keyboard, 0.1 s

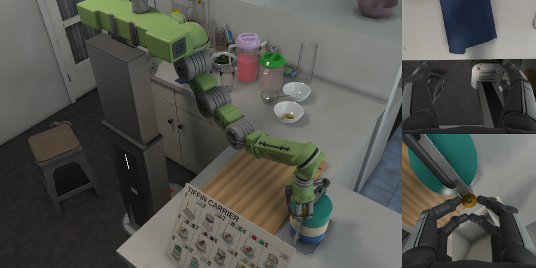R 273 1048 787, 0 100 0, 20 0 -98, 26, tips 18 -20 147, 18 22 147, -18 6 143, -18 -8 143. L -161 1102 1852, 0 100 0, 75 0 -66, 126, tips 18 74 147, 18 -74 147, -18 -74 147, -18 74 147. Base. Camera 1253, -3 66 75, 100 5 0

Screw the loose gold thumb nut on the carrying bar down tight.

R> d2 s3 q11 z2 thumb 0 -2 0 middle 0 1 0 ring 0 -1 0
